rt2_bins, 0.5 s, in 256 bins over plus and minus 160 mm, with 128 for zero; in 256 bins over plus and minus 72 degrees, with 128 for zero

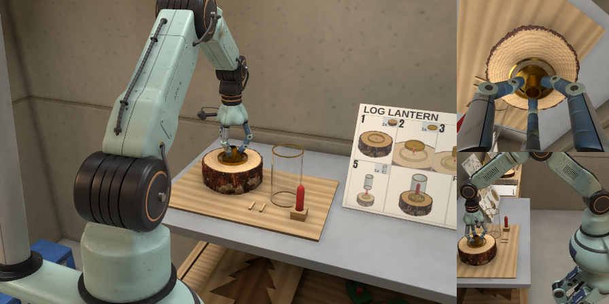R 560 55 119, 0 0 -100, 100 -5 0, 32, tips 0 -24 147, 21 12 147, -21 12 147. Base. Camera -477 -376 642, 83 36 -43, 39 -92 -2

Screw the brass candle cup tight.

0 128 128 128 128 128 232 198 128 128 128 128 128 128 128 128 128 128 128 128
